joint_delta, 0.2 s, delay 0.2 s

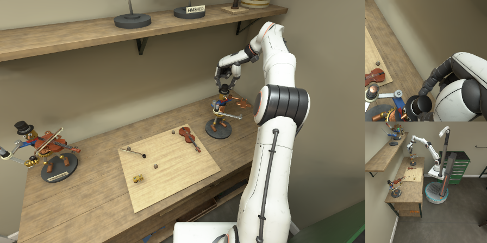R joints 16 44 46 6 97 -107, 768 -66 321, -2 -1 -100, 52 86 -2, 14, tips 11 40 177, 30 88 178, 10 63 98, -14 59 89, -31 57 80. Torso joints 534. Base. Head 0 45. Camera 24 156 803, 70 0 -71, 0 -100 0

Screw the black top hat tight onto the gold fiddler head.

R500498503500498501488t511498500i491504500m500500499r500500499l500500500 B500500500
